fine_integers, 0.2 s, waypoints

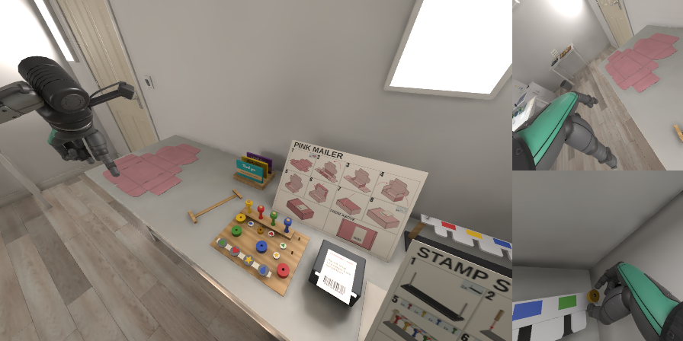R 453 -717 130, 1 1 -100, 51 -86 0, 19, tips 15 23 124, 15 70 125, 6 44 73, -10 41 64, -22 39 59. L 426 452 328, 1 0 -100, -42 -91 -1, 96, tips 15 12 123, 24 -106 124, 6 -107 125, -10 -40 66, -21 -39 59. Base. Head 9 31. Camera 120 13 569, 80 13 -58, 15 -99 -1
45324,-71671,13009,-30272,-8256,-125,1854,1461,2332,12431,1514,7004,12505,595,4369,7325,-981,4052,6420,-2181,3915,5878,42623,45159,32771,-30662,6684,-155,9600,1533,1240,12293,2371,-10625,12412,626,-10666,12509,-1000,-3985,6596,-2123,-3886,5926,0,0,0,1497,5497

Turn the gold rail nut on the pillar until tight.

45350,-71682,13075,-28569,-13174,-232,1833,1441,2315,12438,1468,7028,12504,579,4377,7348,-980,4051,6604,-2069,3916,5925,42677,45165,32746,-30659,6682,-149,9600,1617,1231,12283,2376,-10622,12417,547,-10627,12502,-1004,-3990,6611,-2095,-3888,5925,9,12,1,1485,5496
